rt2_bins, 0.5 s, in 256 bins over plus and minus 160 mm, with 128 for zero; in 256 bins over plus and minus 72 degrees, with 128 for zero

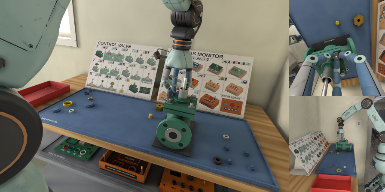R 445 -164 1022, 0 0 -100, 71 -71 -1, 15, tips 0 -16 146, 13 7 146, -12 7 146. Base. Camera -106 -242 1238, 86 30 -41, 36 -93 6

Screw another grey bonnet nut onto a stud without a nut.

0 128 128 128 128 128 207 226 128 127 129 128 129 129 127 129 129 128 128 128
